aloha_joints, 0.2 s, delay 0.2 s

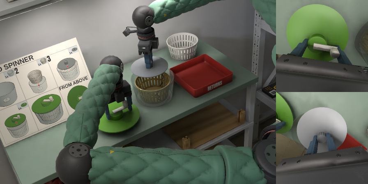R joints 114 30 -98 102 -69 90 -137, 729 -20 1007, -1 0 -100, 45 -89 0, 26. L joints 110 47 -104 111 103 -86 39, 720 197 908, 0 0 -100, -39 -92 0, 84. Torso joints 468. Camera -256 1076 1963, 56 -57 -60, -77 -63 -11
[1.927, 0.828, -1.813, 1.941, 1.791, -1.505, 0.682, 0.76, 1.992, 0.522, -1.718, 1.774, -1.204, 1.564, -2.390, 0.24, 0.468]

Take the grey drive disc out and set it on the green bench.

[1.927, 0.829, -1.814, 1.942, 1.791, -1.505, 0.681, 0.67, 1.967, 0.557, -1.738, 1.620, -1.241, 1.600, -2.573, 0.00, 0.468]
